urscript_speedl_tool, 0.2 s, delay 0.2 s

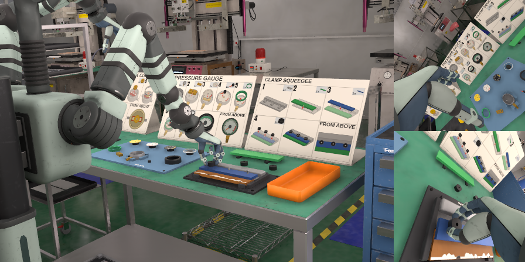R 17 450 1409, 0 100 0, 93 0 37, 18, tips 13 25 104, 20 53 105, 5 56 105, -8 36 47. L -289 79 1609, 0 100 0, -64 0 -77, 81, tips 13 10 103, 18 -89 104, 3 -89 105, -11 -90 102. Base. Camera 1298, -1 24 97, 100 6 0

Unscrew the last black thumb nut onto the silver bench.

speedl(in_tool([-0.004, -0.002, -0.003, 0.02, -0.03, -1.84]), a=5) # right
rq_move(247) # right
set_thumb([0.005, 0.004, 0.000]) # right
set_index([0.000, 0.000, 0.000]) # right
set_middle([0.000, 0.000, 0.000]) # right
set_ring([0.000, 0.000, 0.000]) # right
speedl(in_tool([0.004, 0.001, -0.001, 0.00, 0.00, 0.00]), a=5) # left
rq_move(0) # left
set_thumb([0.000, 0.000, 0.000]) # left
set_index([0.000, 0.000, 0.000]) # left
set_middle([0.000, 0.000, 0.000]) # left
set_ring([0.000, 0.000, 0.000]) # left
set_base([0.000, 0.000, 0.00])
